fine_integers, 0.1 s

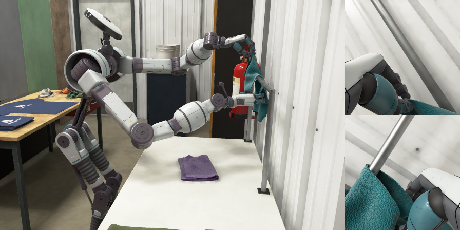R 989 -40 1156, 57 82 1, 82 -57 0, 40, tips 21 28 153, 30 89 154, 6 88 154. L 961 66 1386, 74 1 -67, -67 -1 -74, 0, tips 26 -44 155, 31 -65 155, 6 -59 151. Base. Camera 756 -1805 1502, -13 96 -26, 99 14 0
98932,-3998,115615,-16273,-8535,-16479,4044,2131,2757,15295,3004,8853,15435,556,8829,15427,96100,6613,138557,-17361,17196,-7556,0,2627,-4439,15483,3106,-6475,15520,582,-5858,15120,0,0,0

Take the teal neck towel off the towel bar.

98875,-4311,116661,-16036,-8421,-16653,4065,2112,2731,15276,3013,8867,15441,551,8850,15433,95987,6698,138956,-17366,17198,-7551,0,2613,-8351,13774,2867,-4149,14385,674,-5483,14935,-11,-4,-1
